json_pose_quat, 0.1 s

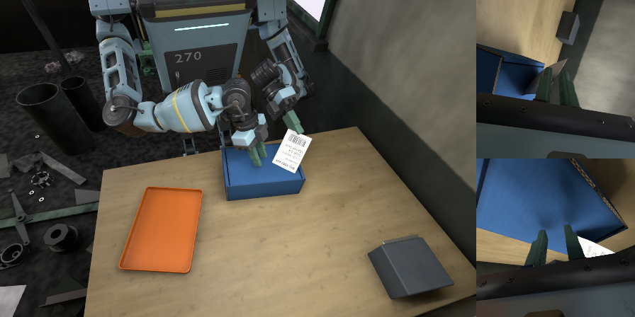R 537 63 959, 31 28 -91, -67 74 0, 28. L 514 187 1011, 90 18 -41, 41 4 91, 13. Base. Camera 907 -151 1483, -58 22 -78, 33 95 3
{"right": {"position": [0.537, 0.063, 0.959], "rotation": [0.200, -0.351, 0.912, 0.075], "gripper": 0.028}, "left": {"position": [0.514, 0.187, 1.011], "rotation": [0.336, 0.546, 0.637, 0.428], "gripper": 0.013}, "base": [0.000, 0.000, 0.000]}

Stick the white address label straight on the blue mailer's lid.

{"right": {"position": [0.534, 0.063, 0.948], "rotation": [0.199, -0.351, 0.912, 0.075]}, "left": {"position": [0.527, 0.214, 1.022], "rotation": [0.322, 0.554, 0.648, 0.412]}}
